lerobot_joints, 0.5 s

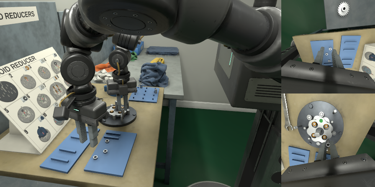R joints 105 -11 -117 81 -63 19 68, 504 54 916, 0 0 -100, -90 -43 0, 13. L joints 117 40 -126 105 -67 15 45, 520 330 967, 0 0 -100, 96 -29 0, 26. Torso joints 721. Base. Camera 300 713 1306, 17 -89 -43, -98 -19 0
{"right_j1.pos": 105.0, "right_j2.pos": -11.4, "right_j3.pos": -116.6, "right_j4.pos": 80.7, "right_j5.pos": -62.7, "right_j6.pos": 19.0, "right_j7.pos": 67.7, "right_grip.pos": 11, "left_j1.pos": 116.9, "left_j2.pos": 39.6, "left_j3.pos": -126.3, "left_j4.pos": 104.6, "left_j5.pos": -67.4, "left_j6.pos": 15.1, "left_j7.pos": 44.9, "left_grip.pos": 24, "t1.pos": 720.9, "forward.pos": 0.0, "left.pos": 0.0, "turn_left.pos": 0.0}

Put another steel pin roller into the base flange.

{"right_j1.pos": 103.4, "right_j2.pos": -11.7, "right_j3.pos": -117.3, "right_j4.pos": 80.1, "right_j5.pos": -62.2, "right_j6.pos": 17.9, "right_j7.pos": 67.4, "right_grip.pos": 6, "left_j1.pos": 116.9, "left_j2.pos": 39.6, "left_j3.pos": -126.3, "left_j4.pos": 104.6, "left_j5.pos": -67.4, "left_j6.pos": 15.1, "left_j7.pos": 44.9, "left_grip.pos": 24, "t1.pos": 720.9, "forward.pos": 0.0, "left.pos": 0.0, "turn_left.pos": 0.0}
